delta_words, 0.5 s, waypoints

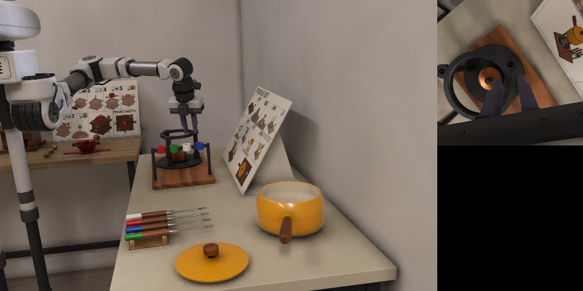R -116 304 1405, 6 96 28, 97 1 -25, 24. Base. Camera 445, -1 25 97, 100 6 0

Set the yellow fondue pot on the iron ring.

R right 25 up 29 near 75 tipnear 1 cw 14 tipleft 4 open 16 B500500500
